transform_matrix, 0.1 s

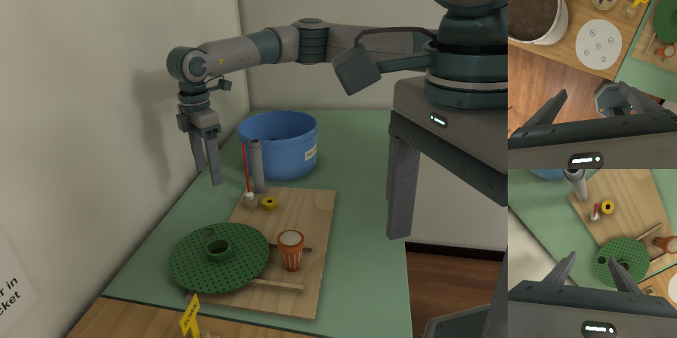R 742 -335 157, 0 0 -100, -34 94 0, 80. L 558 240 316, 0 0 -100, 0 -100 0, 128. Base. Camera 749 455 574, -13 -87 -47, -97 20 -10
right matrix: -0.942 -0.337 -0.005 0.742 -0.337 0.942 -0.001 -0.335 0.005 0.001 -1.000 0.157; gripper: 0.080
left matrix: 1.000 0.001 -0.003 0.558 0.001 -1.000 0.001 0.240 -0.003 -0.001 -1.000 0.316; gripper: 0.128
base: 0.000 0.000 0.000

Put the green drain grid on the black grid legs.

right matrix: -0.955 -0.296 -0.006 0.748 -0.296 0.955 0.000 -0.268 0.006 0.001 -1.000 0.126
left matrix: 1.000 0.001 -0.002 0.558 0.001 -1.000 0.000 0.240 -0.002 0.000 -1.000 0.316
